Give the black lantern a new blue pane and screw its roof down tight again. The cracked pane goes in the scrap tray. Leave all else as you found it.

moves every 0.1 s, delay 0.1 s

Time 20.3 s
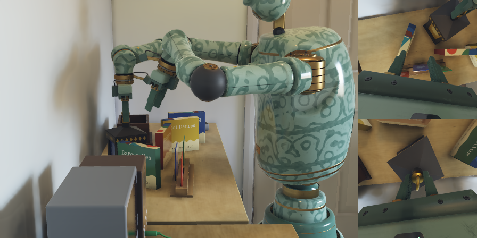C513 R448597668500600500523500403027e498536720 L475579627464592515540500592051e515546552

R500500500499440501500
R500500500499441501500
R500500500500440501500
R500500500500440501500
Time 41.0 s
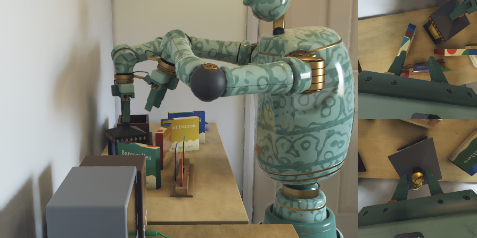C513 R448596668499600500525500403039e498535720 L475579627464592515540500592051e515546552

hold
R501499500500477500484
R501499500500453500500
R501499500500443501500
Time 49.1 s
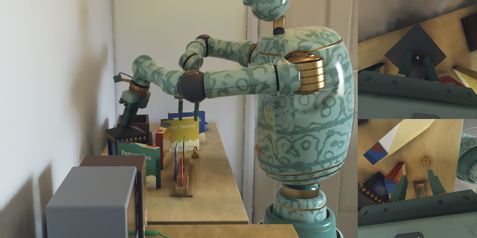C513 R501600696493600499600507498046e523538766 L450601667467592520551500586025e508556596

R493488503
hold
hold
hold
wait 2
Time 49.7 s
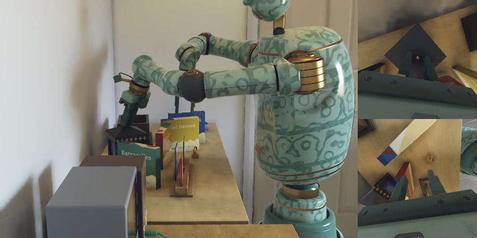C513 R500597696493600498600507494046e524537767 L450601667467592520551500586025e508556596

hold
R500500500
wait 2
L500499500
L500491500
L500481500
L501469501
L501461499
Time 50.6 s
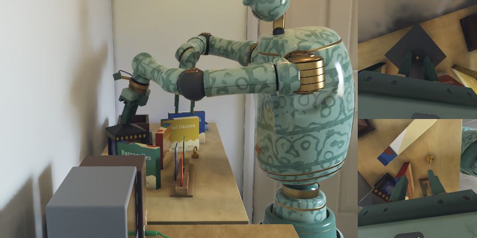C513 R499597696493600498600507494046e524537766 L450598667467592519551500586025e507553596

L500456493501499500500
R499500499501500500476 L500454485
R490500493501499502500 L500456474500497500500
R478499486500497503500 L500460466500495500500
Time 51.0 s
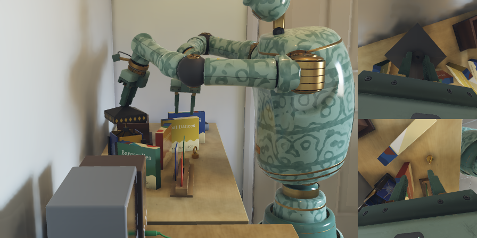C513 R499597696493600499600507495025e522536765 L450578663466592520550500587025e507540591

R469499481500492506500 L499465460500494500500e501483472
R464500479500488508500 L498468457500493500500
R461500477501485507500 L498470455500492500500
R460500476501484503500 L499473454500493499500
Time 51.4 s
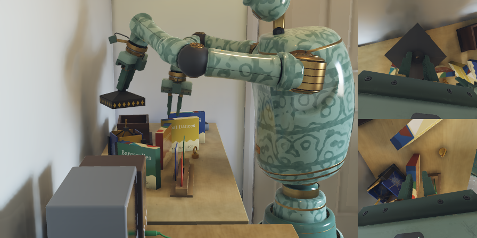C513 R485597688484599498598516508022e514535756 L449564646464592516541500591025e508533578

R461499476503484499500 L499475453500493499500
R464499478504485496500 L498476452500493500500
R468499480505486493500 L498476453500493500500
R471500482505488491500 L499478455499494500500
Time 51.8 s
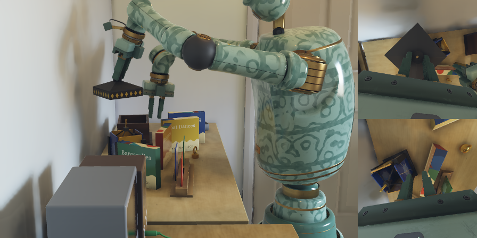C513 R469597679488599500595511530022e505534741 L448553626463592513532499595025e512527565

R475500484504492493500 L499483464
R480500488502496495500 L499488474500499500500
R489499494 L500494487
hold
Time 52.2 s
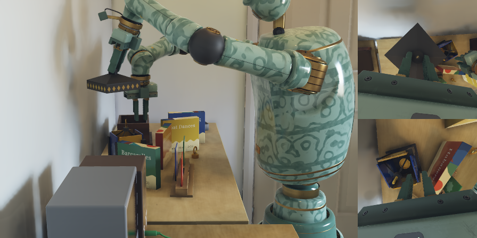C513 R460598673498600504592500540022e501533730 L447547613463592511528500596025e515524559

R500499500
hold
hold
hold
R501512501
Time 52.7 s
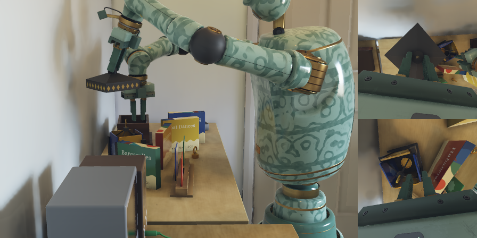C513 R458598672498600504592500540022e500533729 L447547612463592511528500596025e515524559

R500524501500499500500
R500530501
R500528500
R501523500
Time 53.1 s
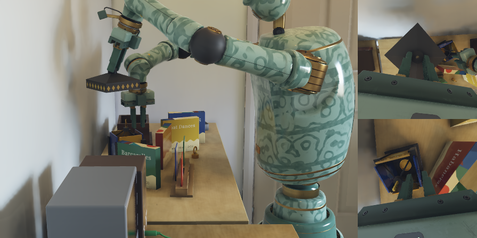C513 R458606673498600504591500541022e500538729 L447547612463592511528500596025e515524559

R501516500
R501508500
hold
hold
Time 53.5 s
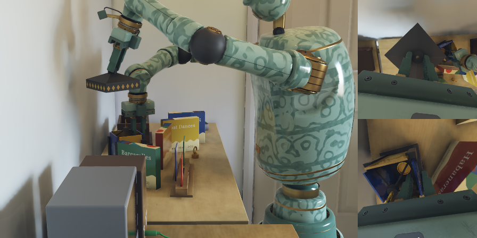C513 R458614673498600504591500541022e499542728 L447547612463592511528500596025e515524559

R501499500500500501478
hold
hold
hold
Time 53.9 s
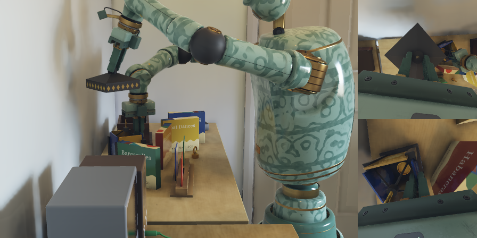C513 R458614673498600504591500541003e499542729 L447547612463592511528500596025e515524559

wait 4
R500498500
hold
hold
R501499500
hold
R501497500
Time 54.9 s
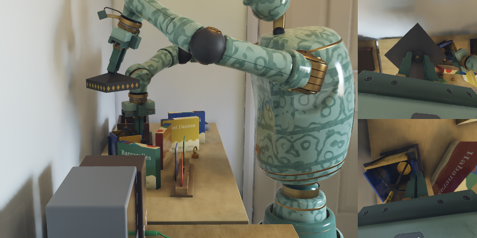C513 R458613673498600504591500541003e499542729 L447547612463592511528500596025e515524559

R501489500
R501477500
R501463500
R500453501
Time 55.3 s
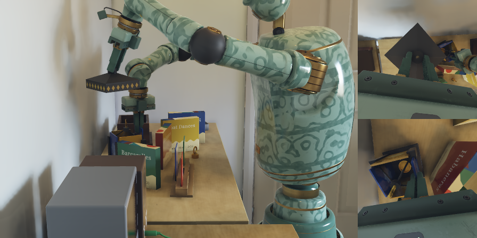C513 R458607673497600504591501541003e499539729 L447547612463592511528500596025e515524559

R500449501
R501452502
R503462509
R506471519500500502500
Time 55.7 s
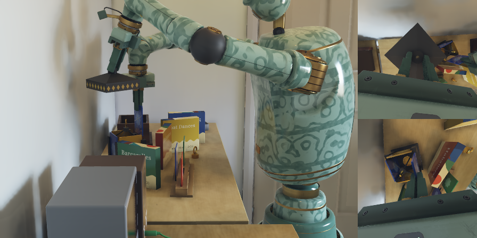C513 R458586673497600504591501541003e502528730 L447547612463592511528500596025e515524559

R511480533498500505500
R515485544497500508500
R516489550498501510500
R516492551498501510500
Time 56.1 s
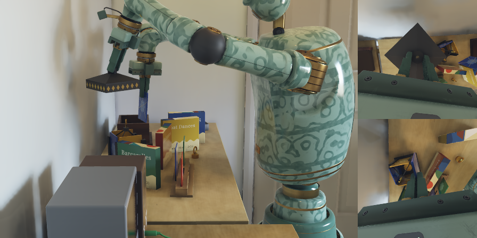C513 R463578689488599501591510541003e509523744 L447547612463592511528500596025e515524559

R517494551499502510500
R517496552500502510500
R517497552502502508500
R517497553504502506500
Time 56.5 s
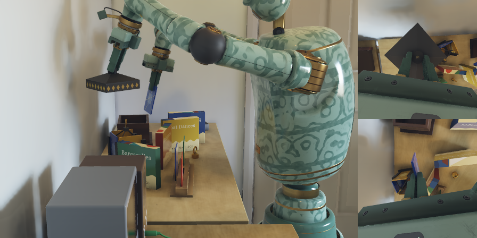C513 R470576710473596500589525538003e526526766 L447547612463592511528500596025e515524559

R517498553505503503500
R518498553505503502500
R519499553506503500500
R519499554506503499500
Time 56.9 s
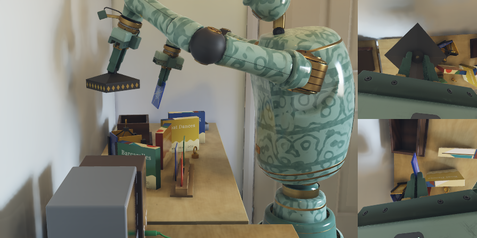C513 R478575733469595507589527537003e544533778 L447547612463592511528500596025e515524559

R518500553505503498500
R519500554505503498500
R519500554505502498500
R519500554505502498500
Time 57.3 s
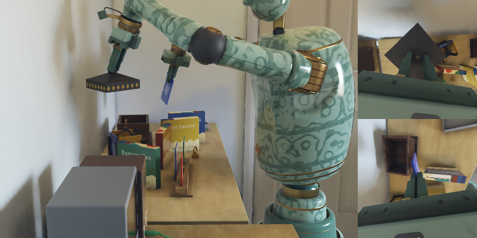C513 R486576756471595514591522535003e559542784 L447547612463592511528500596025e515524559

R518501553503503499500e528523502
R518502553e528523501
R518503552498502501500e528521499
R518503552495501503500e530515498
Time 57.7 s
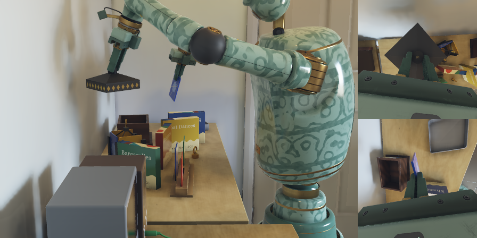C513 R494577778473595517592520533003e572552785 L447547612463592511528500596025e515524559

R517504551493500506500e532510497
R516506550491500508500e530510496
R514508546490500510500e523513495
R513512541490500511500e518517494
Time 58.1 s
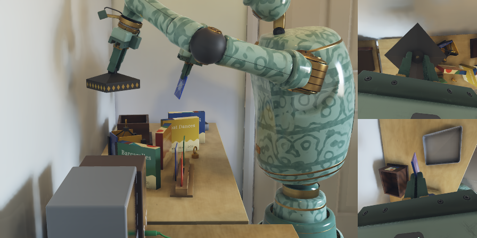C513 R501579799464593505590533529003e584558784 L447547612463592511528500596025e515524559

R509518529491500510500e512518494
R505525515493500508500e508519494
R501535505494499506500e509524491
R500543500495499506500
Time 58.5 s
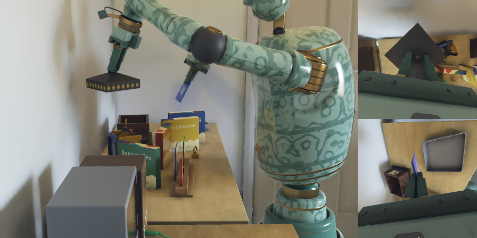C513 R504589809452588494584548525003e590565781 L447547612463592511528500596025e515524559

R500539499497500504500
R500528499498500502500
R500514499
R501504500
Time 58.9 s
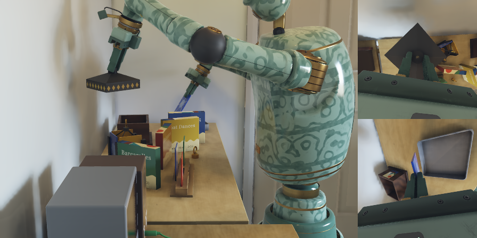C513 R504604809448585489582553523003e593573778 L447547612463592511528500596025e515524559

hold
R501499500
R500501499
R500511498500502500500
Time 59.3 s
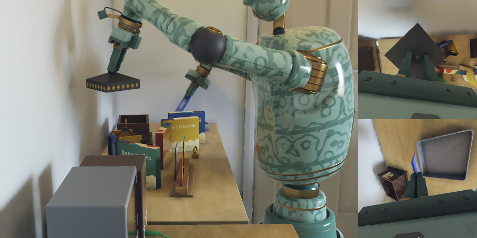C513 R504604809448585489582553523003e593574778 L447547612463592511528500596025e515524559

R500522497501503500500
R500528498e506504497
R501527499
R501521500
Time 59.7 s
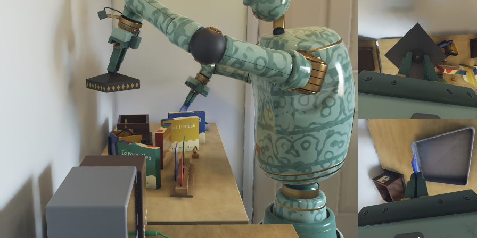C513 R504614808448585491582552522003e594576777 L447547612463592511528500596025e515524559

R501514500500500501527
R501507500
hold
hold
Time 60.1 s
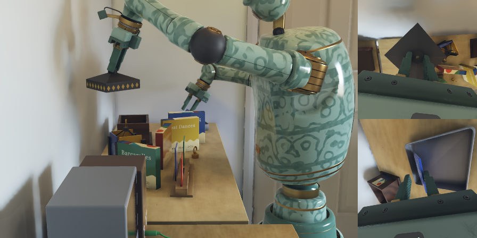C513 R504620808447585491582553522030e595577776 L447547612463592511528500596025e515524559

R501500500
R502504501
R504510501
R508515502
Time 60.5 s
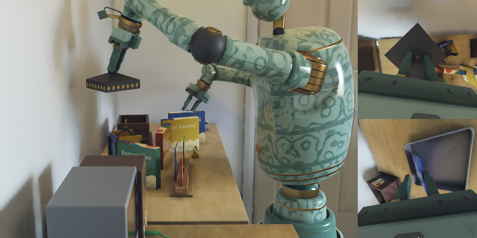C513 R505621808448585491582553522030e595578776 L447547612463592511528500596025e515524559

R513519503
R514522504e508502496
R512521504
R511514503
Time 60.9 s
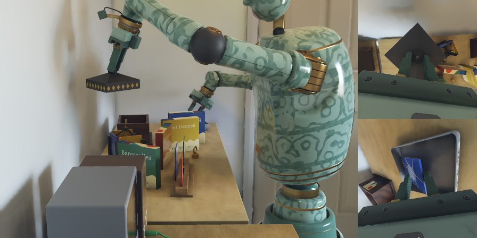C513 R509629810447585491582553522030e598579774 L447547612463592511528500596025e515524559

R512507503
R513501503
R513499503
hold
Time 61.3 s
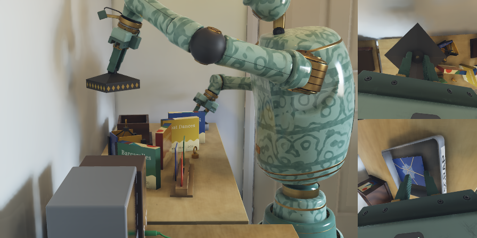C513 R514632811447585491582553522030e601580773 L447547612463592511528500596025e515524559

R503499501
R500499500
hold
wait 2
R507489501
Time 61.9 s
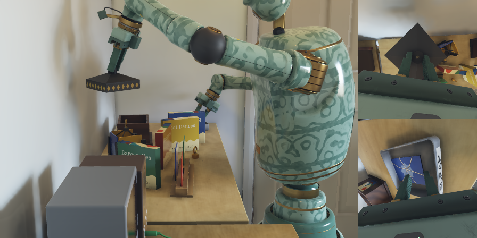C513 R516632811448585491582553522030e602579772 L447547612463592511528500596025e515524559

R513478502e510494499
R512472501
R507468501500500499492
R503460501501501497500e503481507
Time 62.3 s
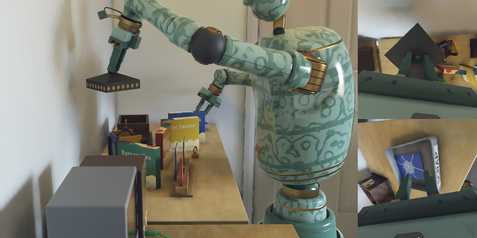C513 R519625812447585491582553522030e605577772 L447547612463592511528500596025e515524559

R501453500502501496500e503478507
R499455495504501495500e501476508
R496464489505502494500e497479508
R488475477506503492500e493483508
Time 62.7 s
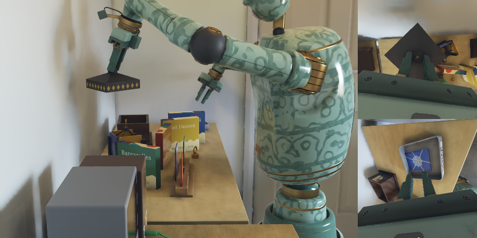C513 R520606811452587495585548522022e607568775 L447547612463592511528500596025e515524559

R481483465507503490500e487483510
R477488456508503490500e480483512
R477492453507504491500e475484512
R477496453506505493500e469486512
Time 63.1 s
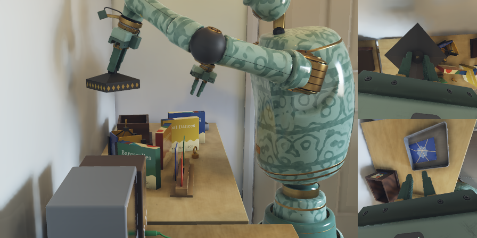C513 R512598798464593507591534522022e602560779 L447547612463592511528500596025e515524559

R476497453505504494500e462484512
R475499453504504496500e458486510
R475499452502503498500e456487507
R476499449500503500500e456488504
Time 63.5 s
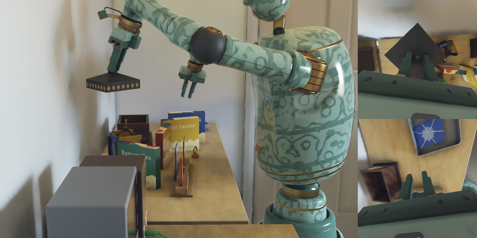C513 R502596778473595517595524518022e587554784 L447547612463592511528500596025e515524559

R478499448498502501500
R481500447496502502500
R484501445494502502500
R487501444493502502500
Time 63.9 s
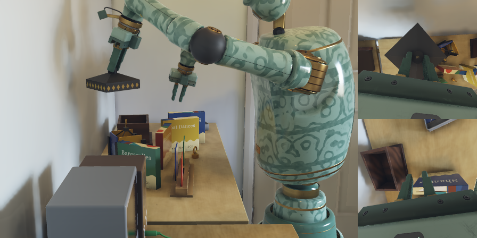C513 R491596756473595517596525514022e568548785 L447547612463592511528500596025e515524559

R489501443493502502500
R491500443493502502500
R493500442493502502500e458488485
R495501443492502501500e458487481
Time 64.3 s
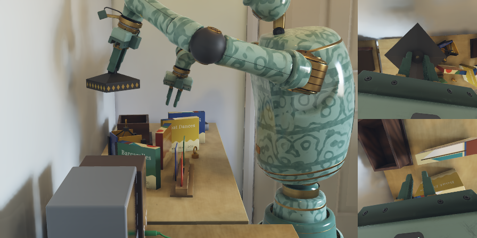C513 R486597732471595509595529509022e550542782 L447547612463592511528500596025e515524559

R497501442492502500500
R499501443493502499500
R501501442493501497500
R503501442493502496500
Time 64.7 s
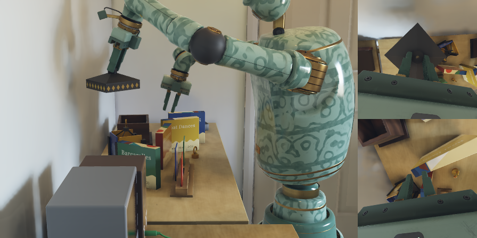C513 R484597707470595501595530503022e531538772 L447547612463592511528500596025e515524559

R504501443494502494500
R504501443496502492500
R505501443498502491500
R507501444499503491500
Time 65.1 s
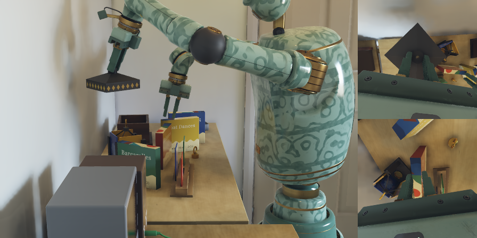C513 R485598683479598495598521498022e513537756 L447547612463592511528500596025e515524559

R508501445500503491500
R509501445502502491500
R510501445502501491500
R510501446502501493500
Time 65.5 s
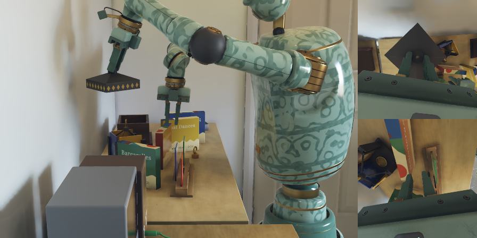C513 R488599659492600497600508494022e500538732 L447547612463592511528500596025e515524559

R509501448502501495500
R508501458
R506501469
R502500485499500500500
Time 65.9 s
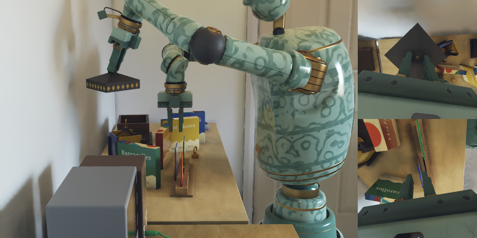C513 R492600637500600500600500493022e496539709 L447547611463592511528500596025e515524559

hold
R500499500
hold
R501501500
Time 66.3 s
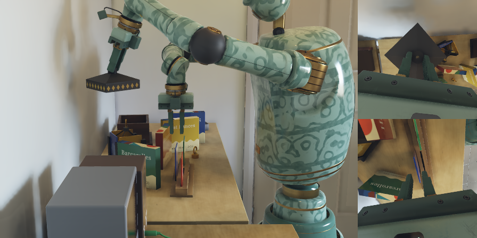C513 R493600633500600500600500493022e496539705 L447547612463592511528500596025e515524559

R500511498
R498522495500501500500
R499527496
R500527498500501501500
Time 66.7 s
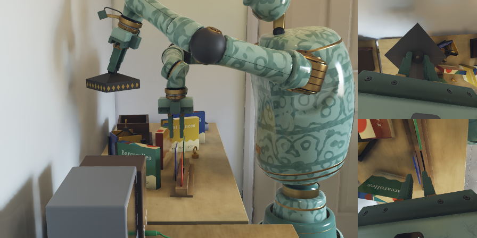C513 R492605632500600500600500493022e496542704 L447547612463592511528500596025e515524559

R500523500
R501516500
R501508500
hold
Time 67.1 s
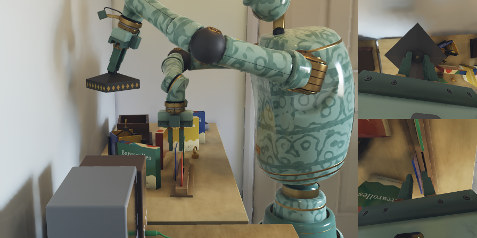C513 R492615632500600500600500492022e496548703 L447547612463592511528500596025e515524559

hold
R501499500500500500478
hold
hold
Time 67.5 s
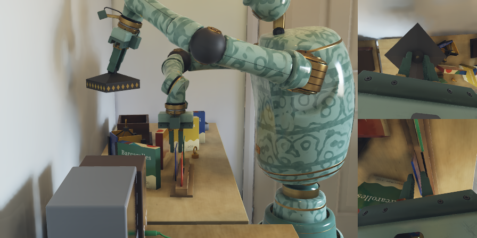C513 R492616632500600500600500492003e496548703 L447547612463592511528500596025e515524559

hold
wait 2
R500488500
R500475501
R500461500498499502500
